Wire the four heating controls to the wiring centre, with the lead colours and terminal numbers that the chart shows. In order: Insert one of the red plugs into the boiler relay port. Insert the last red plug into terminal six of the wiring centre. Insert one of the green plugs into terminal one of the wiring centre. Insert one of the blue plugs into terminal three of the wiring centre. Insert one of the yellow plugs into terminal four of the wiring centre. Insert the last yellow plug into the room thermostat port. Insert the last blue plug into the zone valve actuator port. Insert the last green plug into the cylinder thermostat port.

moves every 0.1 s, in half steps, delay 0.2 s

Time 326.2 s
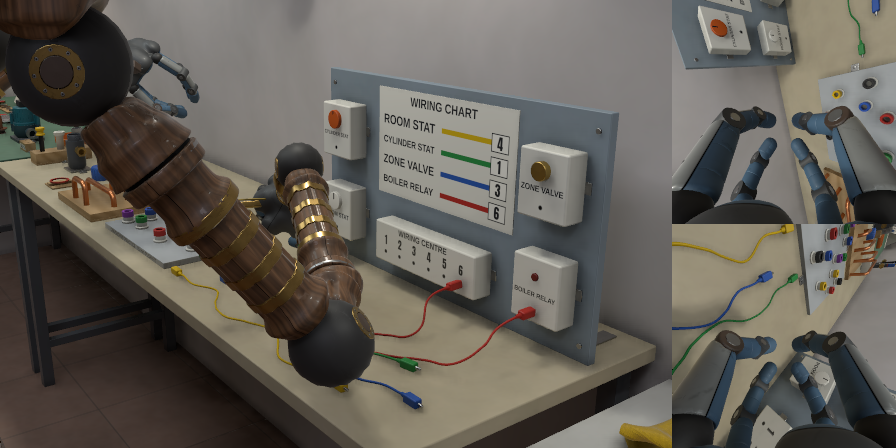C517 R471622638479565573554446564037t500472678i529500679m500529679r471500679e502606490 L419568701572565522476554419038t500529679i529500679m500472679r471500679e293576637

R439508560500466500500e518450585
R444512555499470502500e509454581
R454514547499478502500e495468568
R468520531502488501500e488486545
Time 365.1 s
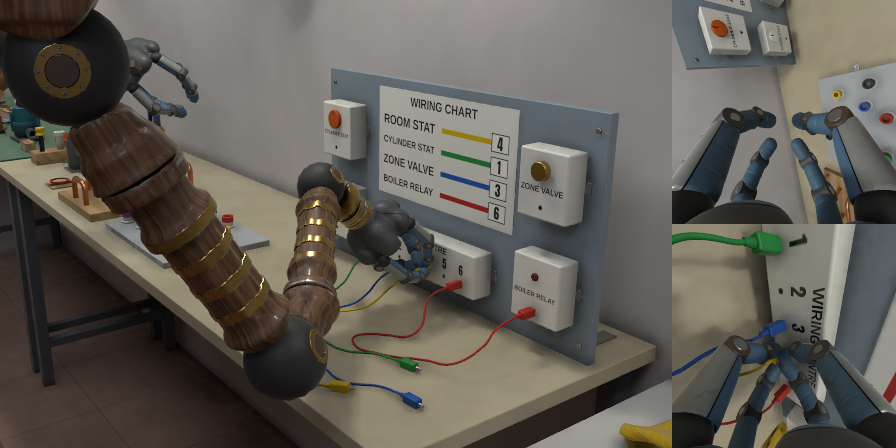C517 R541632616566565537575447461005t500482677i505496670m496507671r482503677e484618490 L418568701573565522476554419038t500529679i529500679m500472679r471500679e293576637

R516512503
hold
hold
R507506499t500514492i486502491m502486491r521498487 L519508487500502500500e522524501
R497502497t500501500i499500500m500499500r501500500 L541518473500504500500e547554502
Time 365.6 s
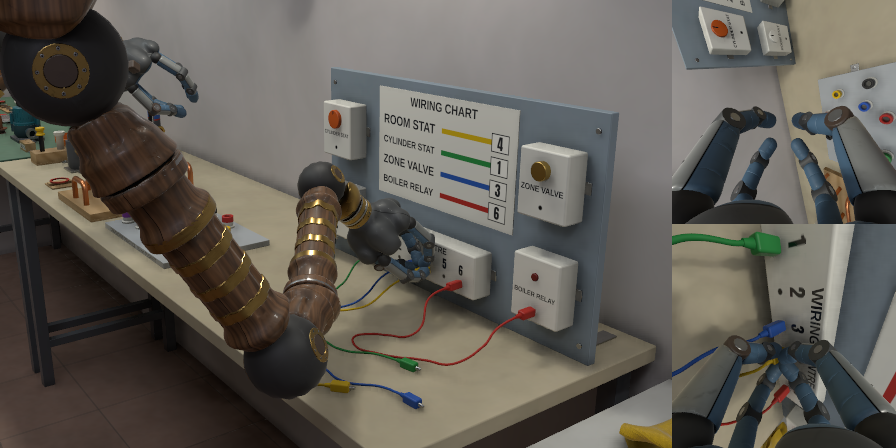C517 R542632616566565537575447461005t500482676i505496670m496507670r483504676e484618491 L418568701573565522476554419038t500529679i529500679m500472679r471500679e293576637

R495502496t500499500i501500500m500501500r499500500 L560528455500504500500e578582498
R496500494t500498500i501500500m500501500r499499500 L568532443500506500500e602598490
R493500492t500498499i502500499m500502499r499499499 L570532433500506500500e615602480
R487498490t500498499i502500499r498499499 L571534427500506500500e615592471
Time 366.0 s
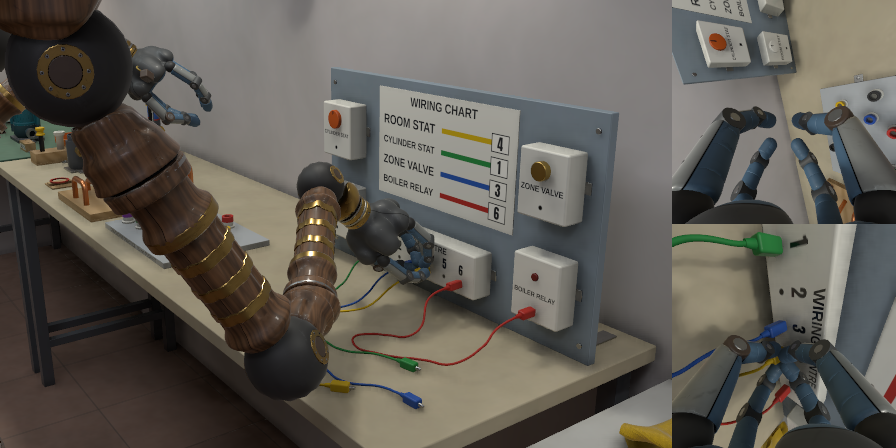C517 R541633616566565537575447461010t500480677i507496671m496509672r480505678e484618490 L431574693573565519473553420038t500529679i529500679m500472679r471500679e309592637

R483494485t500493500i512502503m501510503r494497500 L570536424500508500500e586568471
R480490482t500492502i516503506m502514506r492496501 L566536423502510501500
R472482470t500495502i515503507m503514506 L564534419502510501500
R468470454i510502504m502510504r497498501 L562532418500508500500e541528479
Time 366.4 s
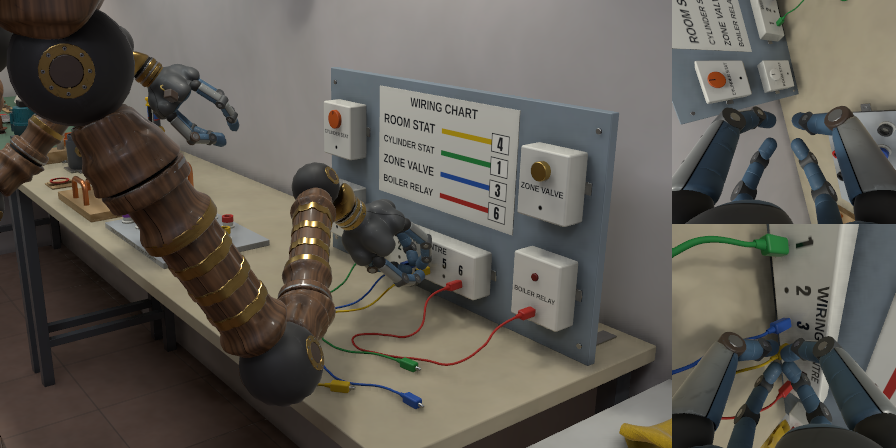C517 R538632613566565537575447461025t500473677i517498674m497518674r475503677e481620489 L446582677574565515468554422038t500529679i529500679m500472679r471500679e328608630

R473458435i506501503m502506503r499499501e469520466 L561532416500510500500e538526480
R484450415500498500500e463522456 L557532414500510500500e538526476
R494448407500496500500i502501501e455522455 L556532411500510500500e538526471
R504446405500496500500i502501500m500501500e453520459 L553532408500512500500e538526471
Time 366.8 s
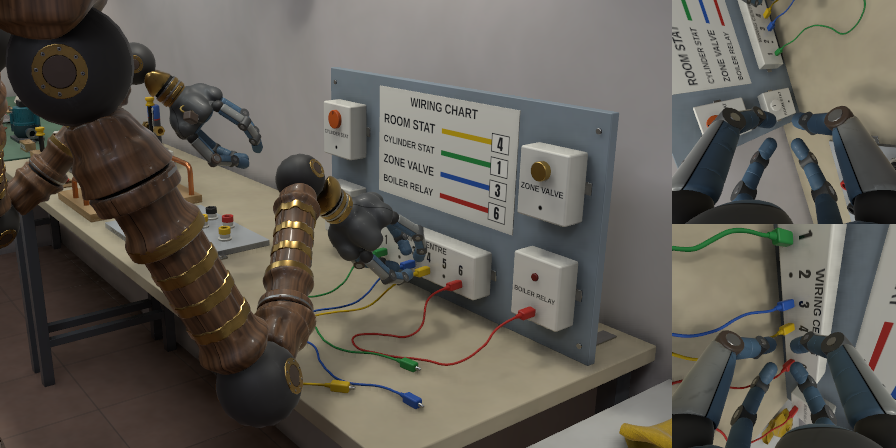C517 R532624600565565538575447462036t500472679i527499678m500528679r471501679e473625481 L460590659575565510463554424038t500529679i529500679m500472679r471500679e336615625

R511448404500494500500e454518466 L551530409500512500500e537526468
R516450404498492499500i501500500e456514471 L548530410500510500500e536524466
R519450405498492499500r500499500e463510476 L545530406499512502500e532522464
R522448404500492500500e472506480 L542530405499512502500e530522463
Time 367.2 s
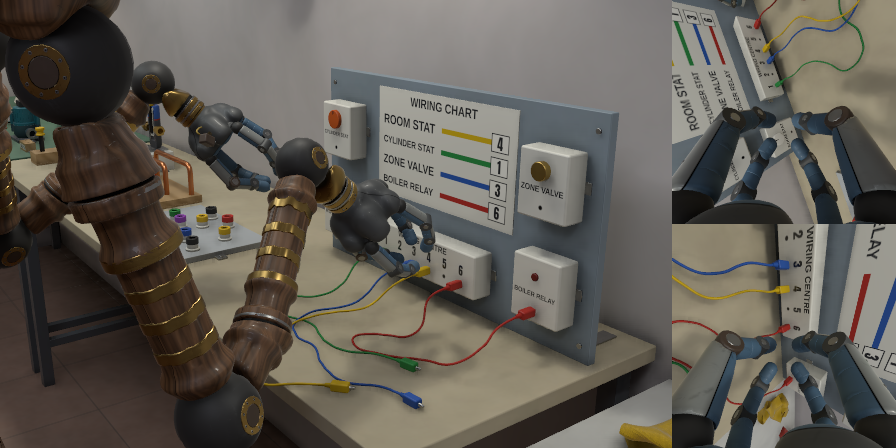C517 R534612580563565542577447466037t500472679i529500679m500528679r471501679e461629472 L471597640576565504457554428038t500529679i529500679m500472679r471500679e344621617

R525450403500492500500e487504481 L538530403500512500500e517514477
R526452404500492500500e502500477 L536530402500510500500e511508485
R528452405498492499500e518494471 L533530401498510499500
R531452404498490499500 L531528400498512499500
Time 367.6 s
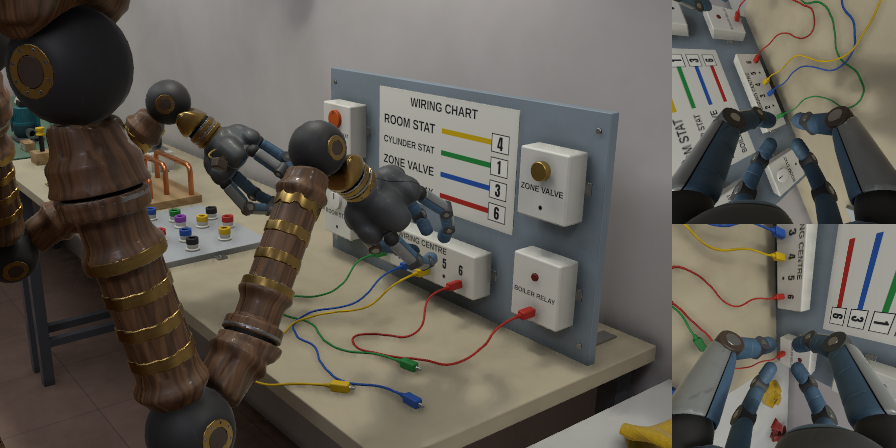C517 R539601560560565546580447471037t500472679i529500679m500528679r471500679e455631468 L480604619575566498451554432038t500529679i529500679m500472679r471500679e348624610

R531452404499490502500 L528528401500512500500
R533452405499490502500t500499500 L525528399500512500500
R535454406500490500500 L518530398499510502500
R535454406500490500500e551474433 L514530398499510502500
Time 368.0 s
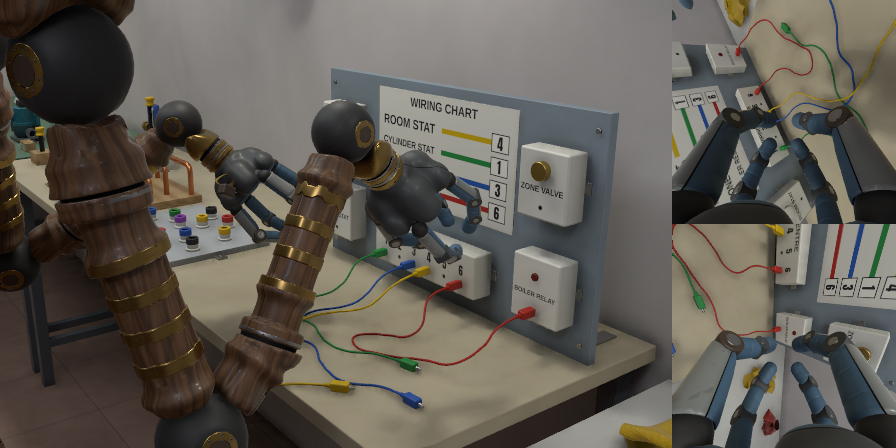C517 R546591540557565550582447477037t500472679i529500679m500528679r471500679e463628459 L487610596575565491446554436038t500529679i529500679m500472679r471500679e351627605

R535454406500490500500e553470428 L510530397500510500500
R534454408500490500500e549468428 L506530397500510500500
R534456408500490500500e543466432 L499532398498510499500
R536456408500492500500e537464433 L493532400498508499500
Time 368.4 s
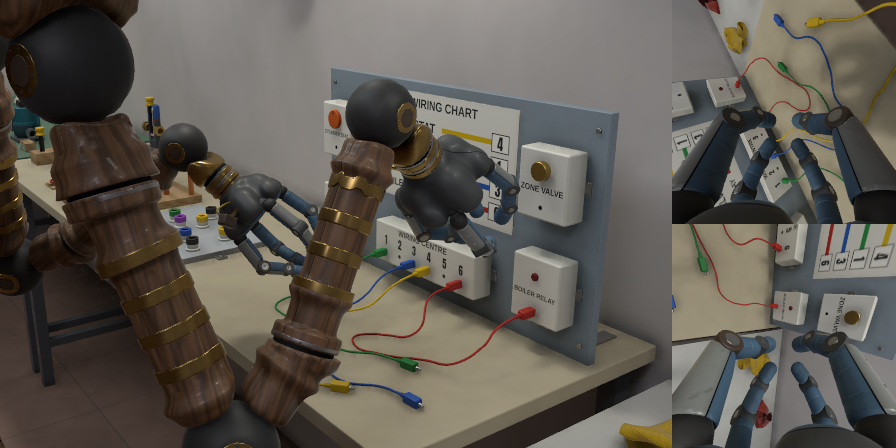C517 R553582519552565555583447484038t500471679i529500679m500528679r471500679e473623445 L490617574574566486441554440038t500529679i529500679m500472679r471500679e353628603

R536458408500492500500e533462434 L483532404500508500500e503494517
R537460409498492499500e527462436 L476530409500508500500e507488532
R537464411500492500500e522462442 L469528424499506502500e506486536
R534468417500494500500e520466447 L467524438497504501500e509484544
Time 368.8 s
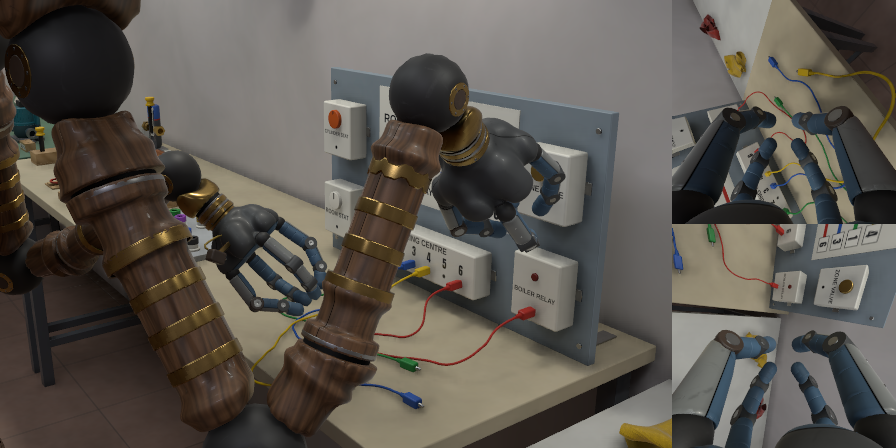C517 R562573499549565558584447489038t500471679i529500679m500528679r471500679e480614430 L487625552573566482438554443038t500529679i529500679m500472679r471500679e353626606

R530474426500496500500e513472458 L467518456e510482549
R527484437e508480468 L474514470e514484542
R519496454498498499500e498490481 L485506484e509490524
R512506470e493500492 L494502495500502500500e503496508
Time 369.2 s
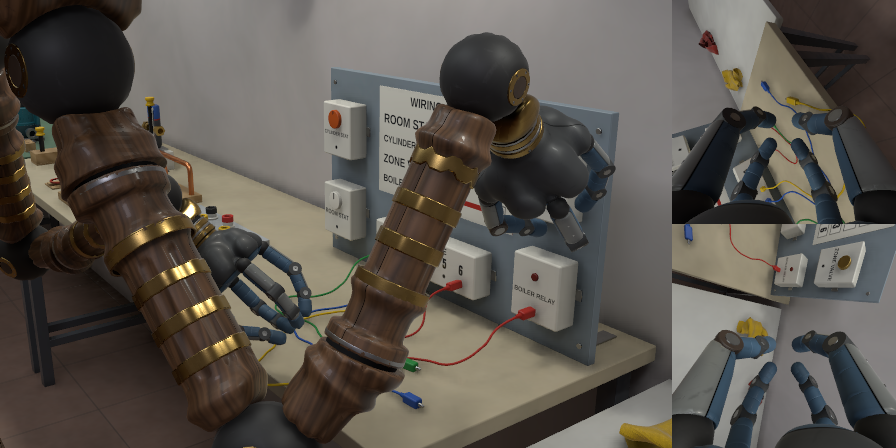C517 R569567482546565560585447492038t500471679i529500679m500528679r471500679e483608420 L481629541573566481437553444038t500529679i529500679m500472679r471500679e355623616

R504506486e494504499 Le502500501
Re497504501
hold
hold
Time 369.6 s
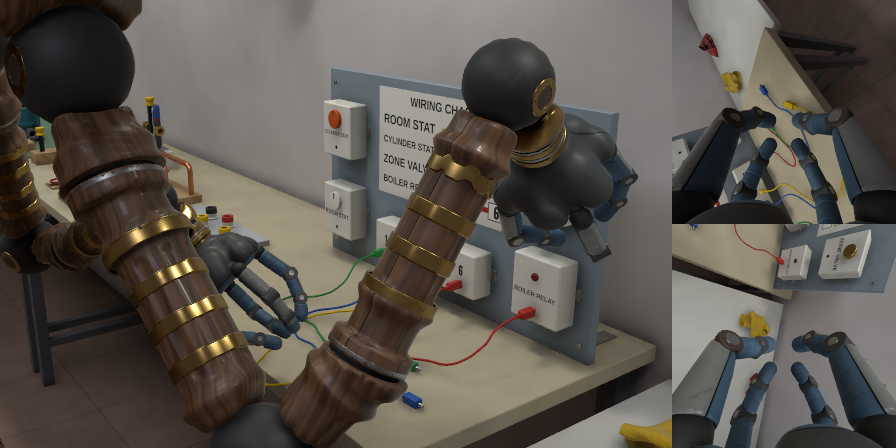C517 R571569478546566560584447493038t500471679i529500679m500528679r471500679e482608419 L481630541573566480436553444038t500529679i529500679m500472679r471500679e356622617

R496498500
hold
R495496502 L494500504
R494496504
hold
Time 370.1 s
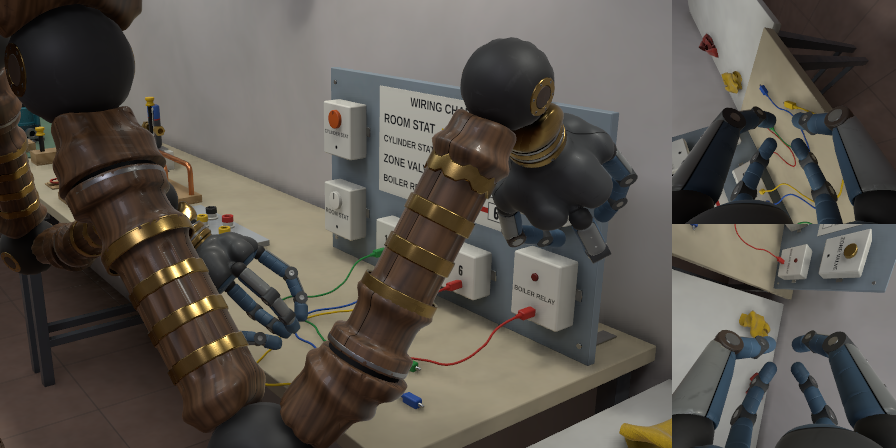C517 R571569478546566560584447493038t500471679i529500679m500528679r471500679e482608419 L481630541573566480436553444038t500529679i529500679m500472679r471500679e356622617

hold
hold
L517514497
L537532491500498500500
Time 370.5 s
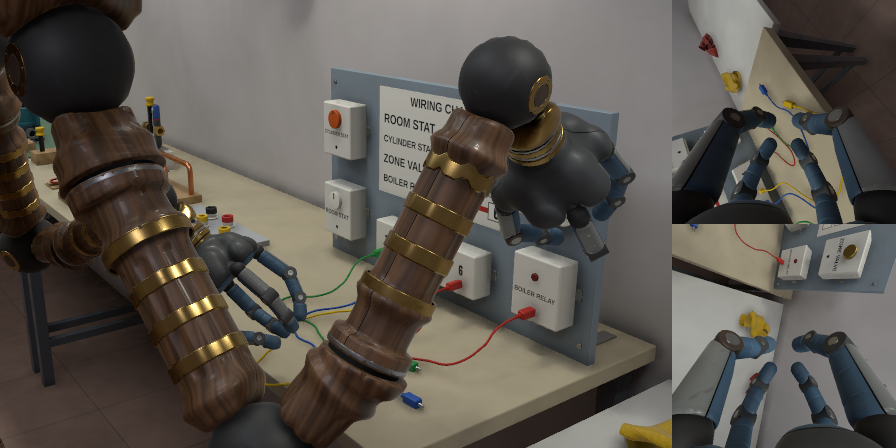C517 R571569479546566560584447493038t500471679i529500679m500528679r471500679e482608419 L480630541573566480436553444038t500529679i529500679m500472679r471500679e355622618

L551544486
L554548483501498498500
L551546486
L545540488e516518457
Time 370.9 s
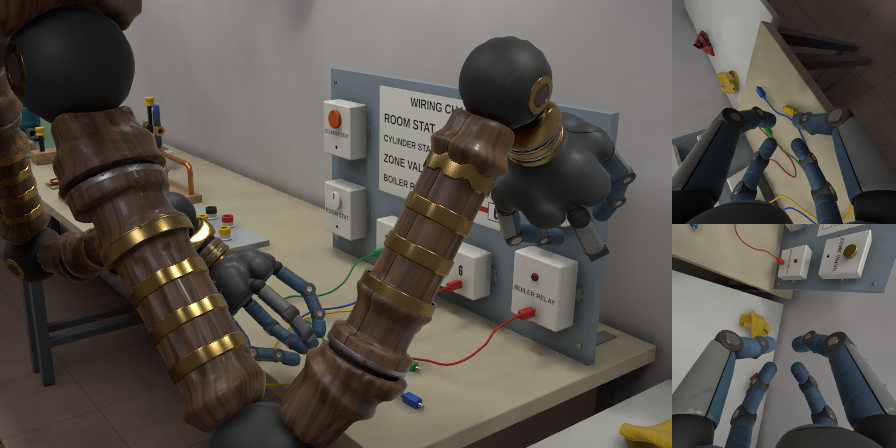C517 R571569479546566560584447493038t500471679i529500679m500528679r471500679e482608419 L491639538573566481437553444038t500529679i529500679m500472679r471500679e360625610

L535530492
L522522495
L514514498
L509508500t500498500i497500500m500503500r503500500
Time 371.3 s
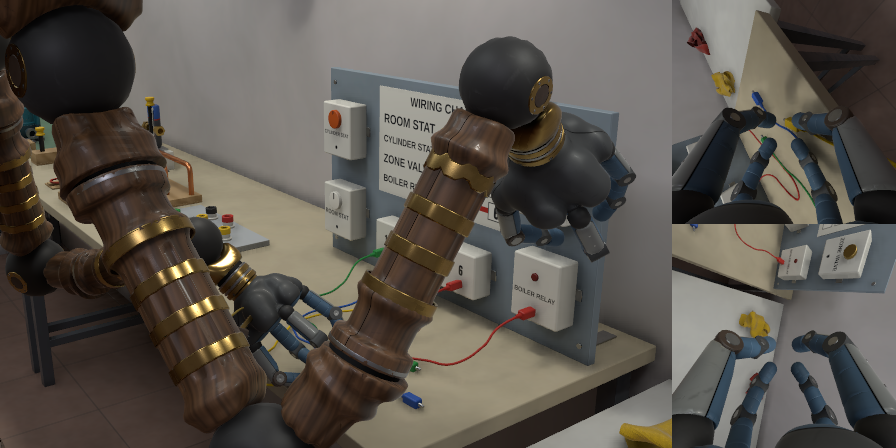C517 R571569479546566560584447493038t500471679i529500679m500528679r471500679e482608419 L499646536573566481437553443038t500529679i529500679m500472679r471500679e363628603

L503504499t500492500i495500500m500505500r505500500
L498502499i495500500m500506500r505500500
L496502500i495500500m500506500r505500500
L495502502t500497500i495500500m500505500r505500500
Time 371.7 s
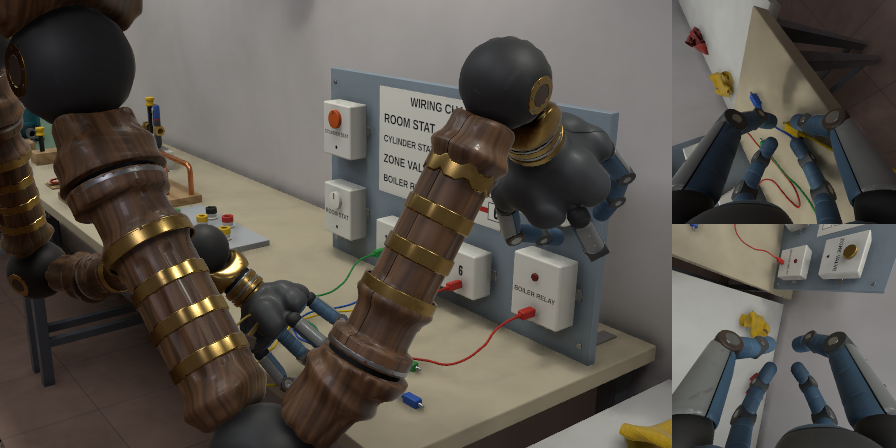C517 R571569479546566560584447493038t500471679i529500679m500528679r471500679e482608419 L501648536573566481437554443028t500523679i525500679m500476679r475500679e364628602

L493502501t500499499i498500498m500503498r503501498
L493502501t500498498i497500497m500503497r504501497
Lt500496499i496500498m500504498r505502498
L497498501
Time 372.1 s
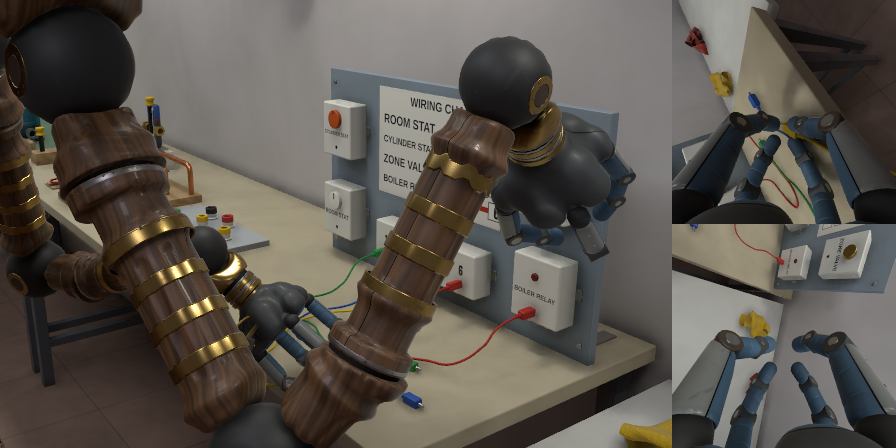C517 R571569479546566560584447493038t500471679i529500679m500528679r471500679e482608419 L500648536573566481437554443020t500521678i520500677m500481677r478499678e363628603

L497492501t500497500i498500500
L497482501
L497472501
L497464501
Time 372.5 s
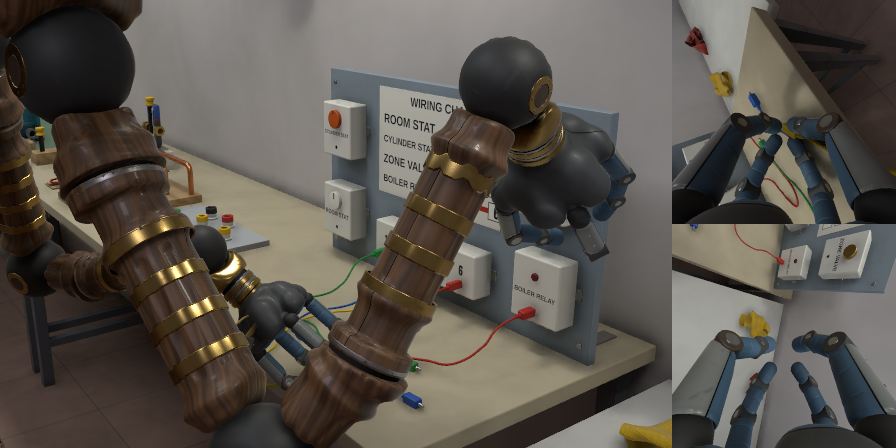C517 R571569479546566560584447493038t500471679i529500679m500528679r471500679e482608419 L500647536573566481437554443017t500520679i518500677m500484677r478498679e364628603

L497462501
L498464499
L498480499
hold
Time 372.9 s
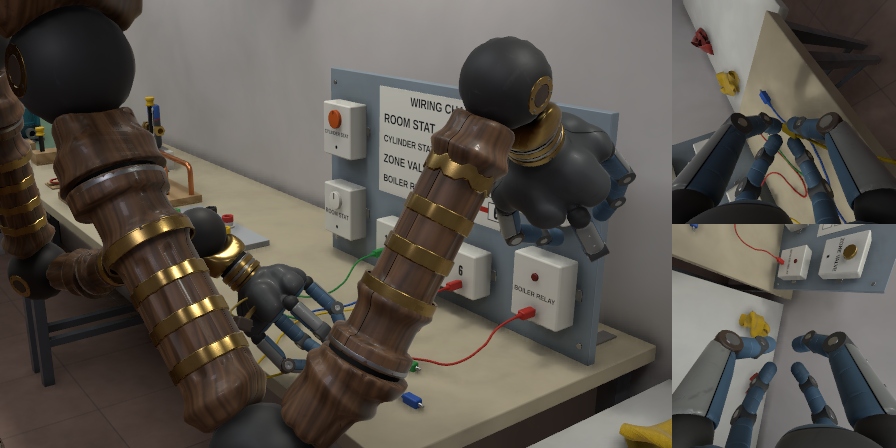C517 R571569479546566560584447493038t500471679i529500679m500528679r471500679e482608419 L500639536573566481437554443016t500520679i518500677m500484677r478498679e365629601

L497498501
Lr504504498
L496496505
L493488521e493498506
L490480541
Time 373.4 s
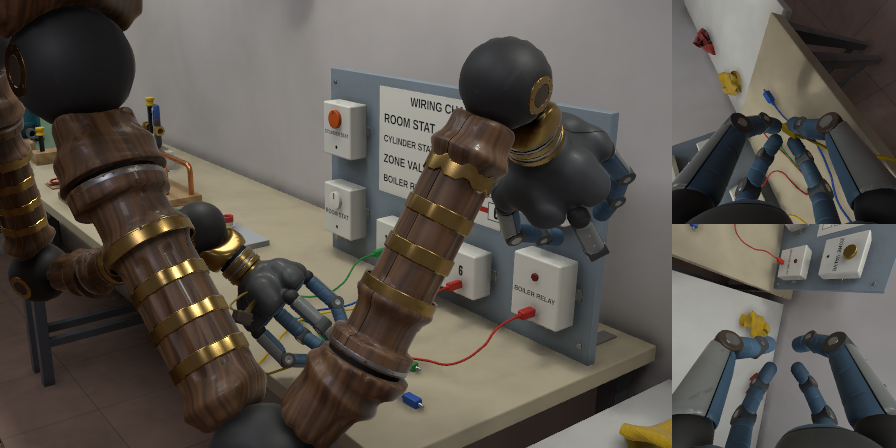C517 R571569479546566560584447493038t500471679i529500679m500528679r471500679e482608419 L500638536573566481437554443017t500520679i518500677m500484677r478499679e365629600

L481476566
L474474585498500499500
L469478596e458470573
L466480599500498500500
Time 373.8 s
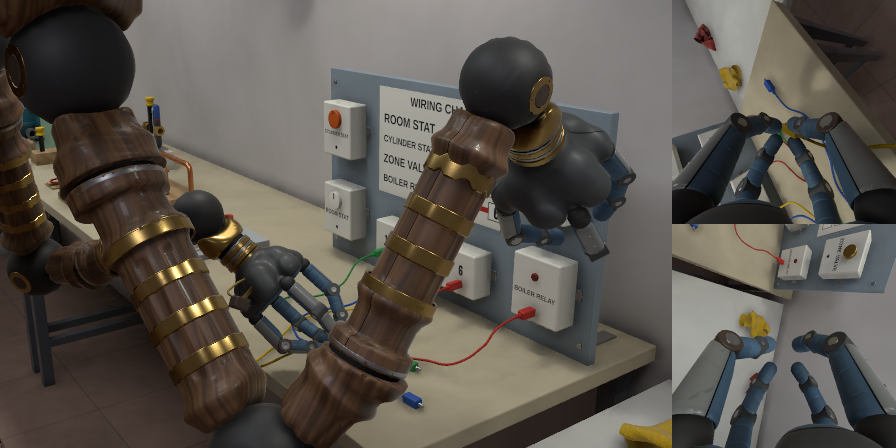C517 R571569478546566560584447493038t500471679i529500679m500528679r471500679e482608419 L497634547573566481437554443017t500520679i518500677m500484677r478499679e360625611

L466484599500492500500
L466486599500484500500
L467490599500478500500
L467490599500476500500e442482511
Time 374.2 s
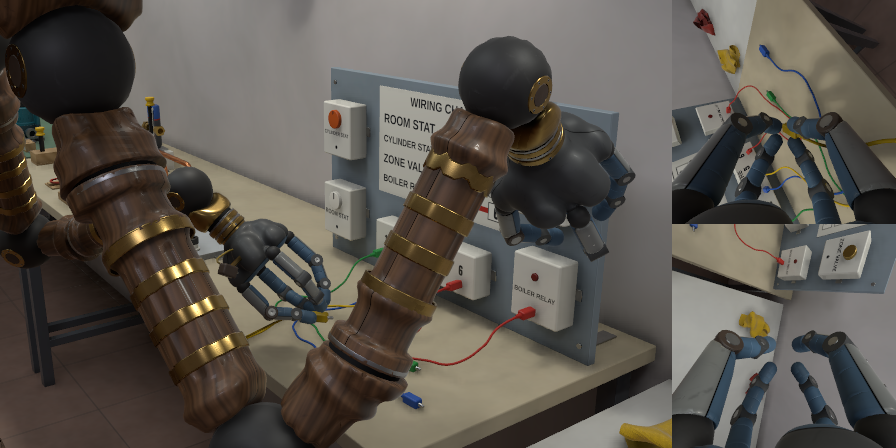C517 R571569479546566560584447493038t500471679i529500679m500528679r471500679e482608419 L490630569574565484440553440017t500520679i518500677m500484677r478499679e348618624

L467492599500472500500
L469492600501470498500
L471494601501468498500e461480513
L475496603502468501500e471474524
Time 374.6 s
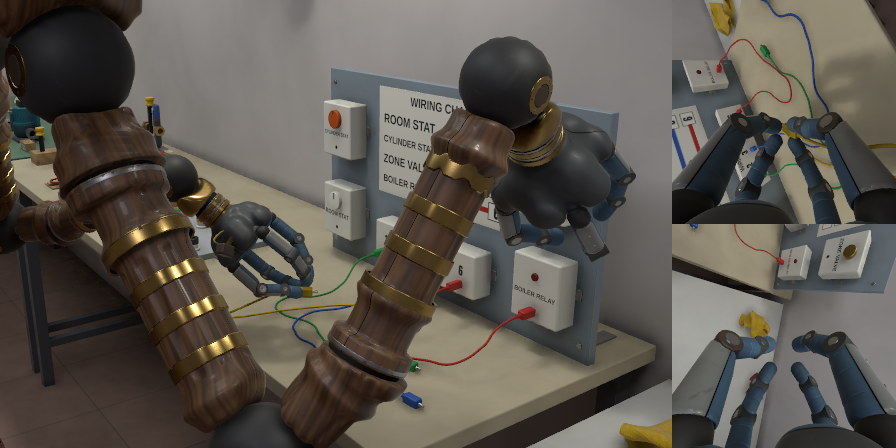C517 R571569479546566560584447493038t500471679i529500679m500528679r471500679e482608419 L484628591576565498453553430017t500520679i518500677m500484677r478499679e335614626

L477498602502468501500e478472529
L480498601500466500500e484476526
L482498602500466500500e489492506
L485496603501468498500e495508487
